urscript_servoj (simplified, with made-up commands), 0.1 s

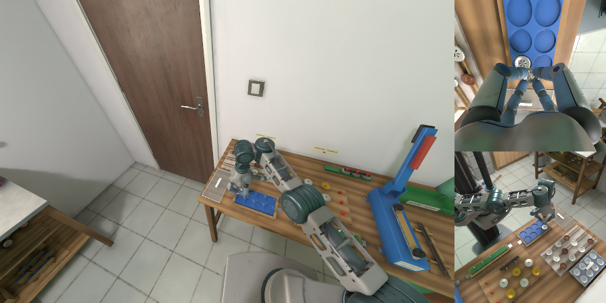R joints 90 -125 76 13 -69 90 -19, 438 174 65, 1 0 -100, -53 85 -1, 19, tips 0 -18 158, 19 0 158, 0 19 157, -19 0 158. Torso joints 548. Base. Camera 20 175 724, 71 11 -70, 15 -99 0
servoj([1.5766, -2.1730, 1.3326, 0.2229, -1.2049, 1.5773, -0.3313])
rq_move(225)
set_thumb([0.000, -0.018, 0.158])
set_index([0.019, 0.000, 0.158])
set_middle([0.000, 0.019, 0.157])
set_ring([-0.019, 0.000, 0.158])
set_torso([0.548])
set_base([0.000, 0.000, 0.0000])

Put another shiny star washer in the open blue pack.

servoj([1.7310, -2.3071, 1.3773, 0.1936, -1.2916, 1.5715, -0.2661])
rq_move(249)
set_thumb([0.000, -0.008, 0.153])
set_index([0.005, 0.000, 0.151])
set_middle([0.000, 0.007, 0.151])
set_ring([-0.005, 0.000, 0.151])
set_base([0.000, 0.000, -0.0004])
